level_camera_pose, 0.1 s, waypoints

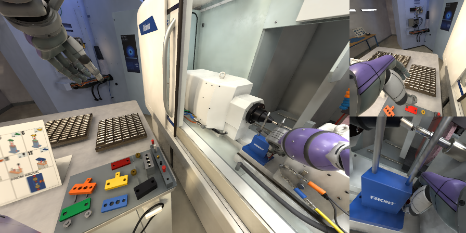R 520 497 433, 3 98 19, 96 -8 27, 5, tips 15 33 124, 16 60 125, 7 45 63, -10 43 56. L -238 70 345, 25 87 43, 87 -1 -50, 52, tips 15 -13 124, 21 -80 126, 4 -80 125, -12 -81 122. Base. Head 15 31. Camera 1457, 0 52 86, 100 0 0
R630624358503598519596492527005t500500500i500500500m500500500r500500500 L441518336525587543587499450052t500500500i500500500m500500500r500500500 B500500500 E500500

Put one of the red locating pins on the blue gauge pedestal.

R630627358502598519596493527000t501513496i502486495 L440518336524587543587500451052i500501500r500501500 B499500500 E498496
